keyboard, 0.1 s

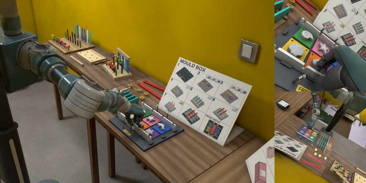R -2 783 1057, 5 100 5, 79 -7 61, 1, tips 16 38 124, 24 54 126, 7 54 125, -10 42 56, -22 42 51. Base. Camera 833, 1 50 87, 100 -2 0

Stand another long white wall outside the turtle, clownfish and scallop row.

> f1 x1
